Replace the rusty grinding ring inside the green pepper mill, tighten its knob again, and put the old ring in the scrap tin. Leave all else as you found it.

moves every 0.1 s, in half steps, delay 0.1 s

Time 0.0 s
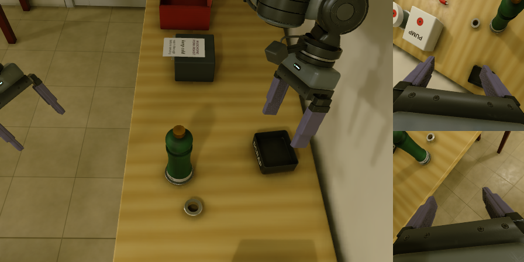C554 R428648357551581473438514423094e362584444 L544627347478590463470530590094e513590435

hold
R509502506496500497500 L491500505502498498500
R526504515491502492500 L476500512507494497500
R546510528486504487500 L461500524511490498500
R563514535478504484500 L446500529513488496500e546522549
R561512535478504484500 L446500529513488496500e545520546
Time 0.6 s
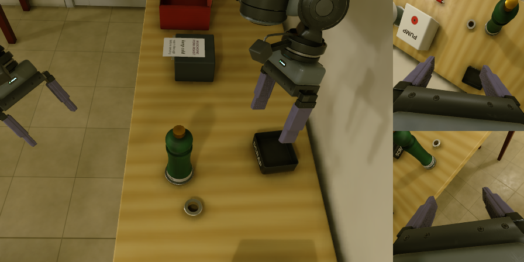C554 R438649362557573464437511423094e364588454 L536627351483593468464524590094e521594443

R544508528484504487500 L457502525511492498500e539512531
R526502513489504492500 L474498512506496499500e526504515
R511500504 L489498504e510500504
Le500498502
hold
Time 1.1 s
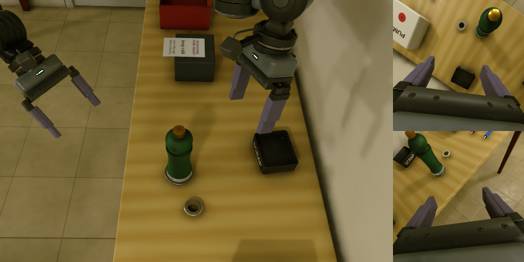C554 R444650366561566456436509424094e366590462 L529627355486595473461520590094e527595447

hold
B502497504
B506490513
B513479525
B519469537
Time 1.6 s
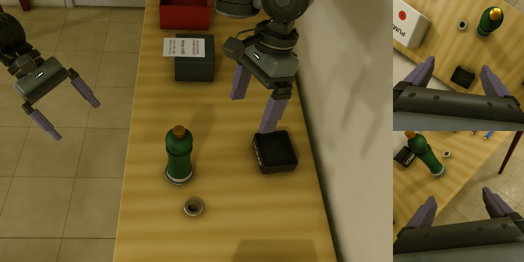C554 R444651362563566460440509421094e362590455 L530627355487595472456520588094e523595447

B525461548
B529455556
B533450562
B535448566
B535448567
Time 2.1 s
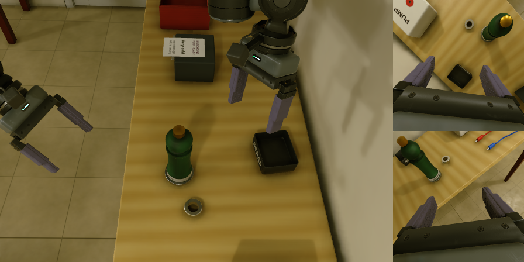C554 R446651343570567473457509410094e346590416 L531627354493595470439520577094e505595442

B534449565
B532452560
B529457553
B524464545
B518473535
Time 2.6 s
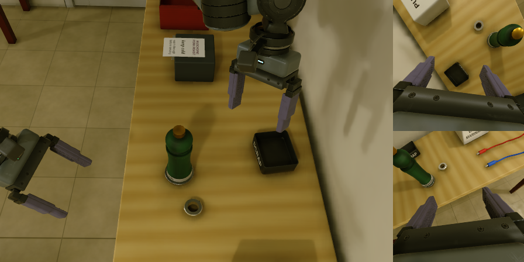C554 R453650323574567490479508403094e339590373 L534627353500595469423520561094e488595434

B511482523
B505492510
hold
hold
hold
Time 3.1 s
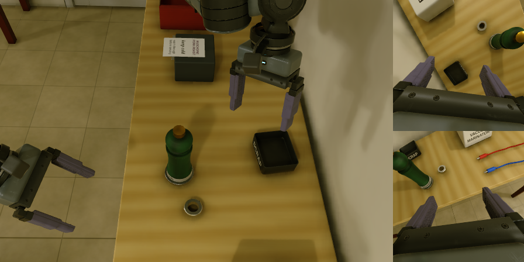C554 R455651321574567492482509402094e339590365 L534627353501595469421520558094e486595432

hold
hold
hold
Le490502500
Le477504502
Le473504503
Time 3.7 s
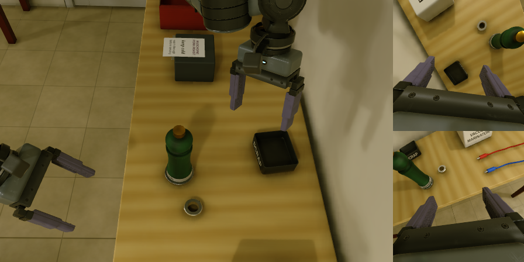C554 R455650321574566492482509402094e339590365 L534627353501595469421520559094e484596432

Le473504503
Le473504503
Le475502502
Le477500502
R507502509499500496500 L492500501498504498500
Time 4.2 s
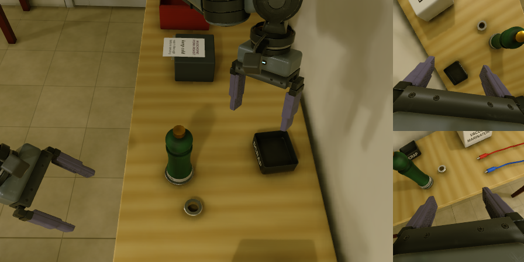C554 R454650321574567492482509402094e339590365 L534627353501595469421520559094e477596433

R514506525495502491500 L481500503497508493500
R521510542495504485500 L467498502498514489500
R530510552493504481500e494508533 L453498504496520487500
R533512556492504478500e493504519 L444498505495524485500
R531512556490504476500e496502513 L440498504495526483500
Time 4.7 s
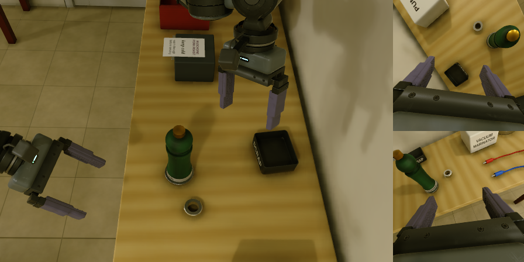C554 R461653332583554487481506402094e338592372 L524627354506594466434530569094e471598441

R532512558492504476500e504504513 L438498503495526481500
R534512559492504478500e512506510 L438498503493526481500
R532512558492504478500e519508509 L438498503493526483500
R530510558492504476500e527510511 L438498503495526483500
R532510558492504476500e534512512 L443498502495526483500
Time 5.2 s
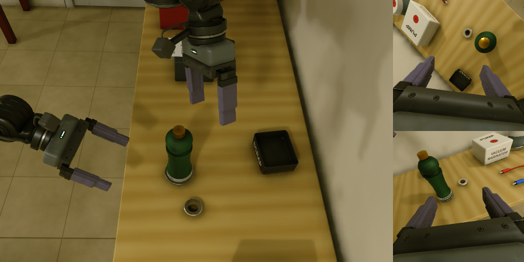C554 R469656346591536481478503402094e342594375 L509626355513590459456542579094e468598457

R532512558492504478500e542514513 L447496503495524483500
R526510547491504482500e541512511 L455498500496518487500
R520506536495504485500e535510508 L471498501497514491500
R511504520497502491500 L482498499503536480500
R505502507 L492500501510570463500
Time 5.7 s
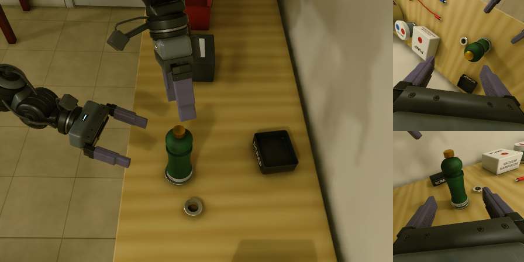C554 R476658359595518475475500403094e351596378 L497626356516587453480549585094e477597467

L500500500516590452500
L498500500517594450500
R500500500 L502498498517594448500
L500500500517594448500
L500500500517594450500
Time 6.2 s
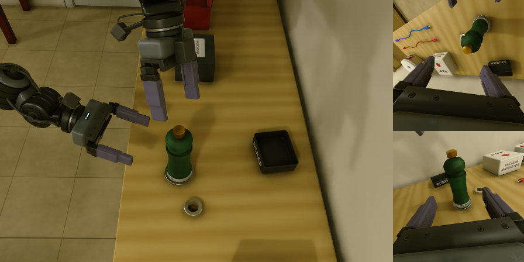C554 R477658360595518475475500403094e352596378 L497625356516586452577519561094e484596470

L498500500519594450500
L498500500519594450500
L502500500517594448500e534496492
L500502500517594450500
L500500500517594450500
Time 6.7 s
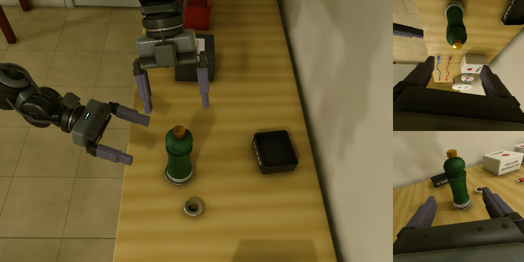C554 R477658360595518475475500403094e351597378 L497626356516587453595474485094e491595469

L496500499517594450500
L500500500517592448500
L500500500517592448500
L500502500519594449500
L500502500519594450500
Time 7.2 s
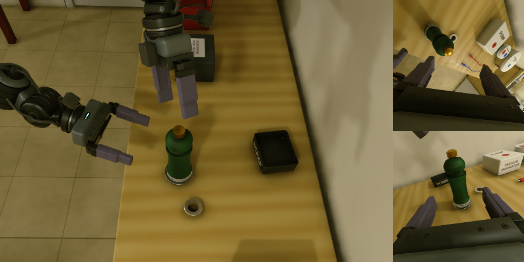C554 R477658360595518475475500403094e351596378 L497625356516586452526450418094e505592463

L498500500517594450500e583462464
L500500500517592450500
L502502500519590450500
L498504500516568466500e543470463
L498504498514534488500e513490460
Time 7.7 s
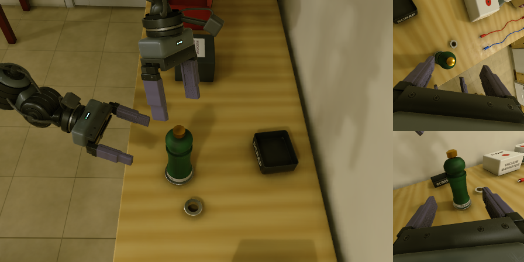C554 R477658360595518475475500403094e351597378 L497626356516587453434474430094e525582453

L495502495514516500500e527474438
L497502495517512505500e561438417
L506506499522514504500e569418417
L504508501528516505500e558414415
L500506500530518505500e541416416
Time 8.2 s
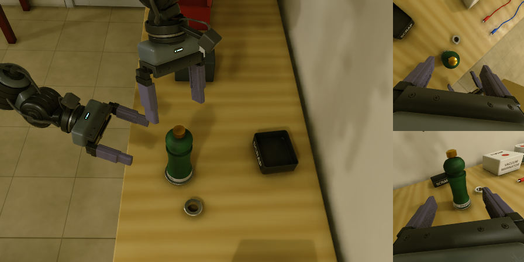C554 R477658360595518475475500403094e352596378 L496627355508595468420487441094e538566433

L502504498530520503500e526424421
L502504498530520503500e515432427
L500504498530520505500e505440434
L502502498526518504500e498450443
L500502498520514503500e495464457
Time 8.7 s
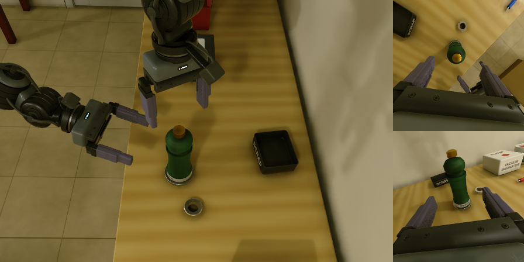C554 R477658360595518475475500403094e352596378 L497628355501600492412497453094e541548414

L500502500514510502500
L500500500
Le501492496
hold
hold
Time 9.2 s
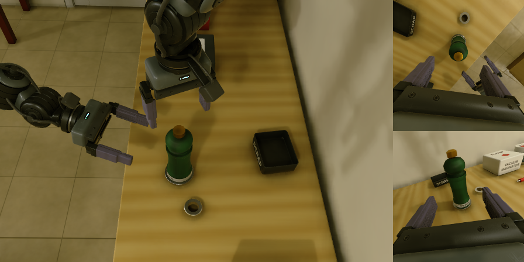C554 R477658360595518475475500403094e352596378 L497628354500600500409500459094e540545410

R521504496500500500497e524502490 L498502500500540500460e507462485
R544508489500500500490e550504482 L498500500500582500460e511420470
R574510480 L505496497500596500460e506416467
R587516479500500500484 L502500500500594500500
R586516483 L502500502500594500466e500472490
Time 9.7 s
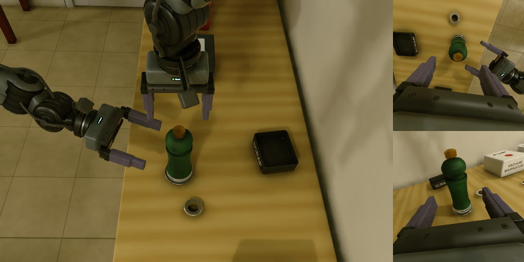C554 R488661357595517475475500403080e367597376 L497628354500600500401500515074e541530404

R574514482500500500490 L500500502500596502500
R555510485 L498500500500596502500
R538508490 L500500500500596500500
R517504497 L498500500500596500500e496472487
R504502499500500502460 L500500500500590500500
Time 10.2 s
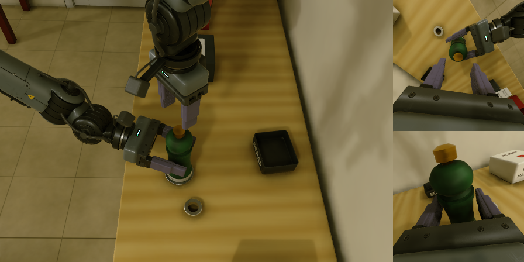C554 R505663353595517476475500403068e385596376 L497628355500600500460500592047e541524402

R498502500500500502460 L500504500500560500500
R500500500500500500460 L500508500500530500500
R500500500500500500490 L502514500500522500500
R500500500500500500490 L502520500500526500496
R500500500500500500490 L500524500500530500500
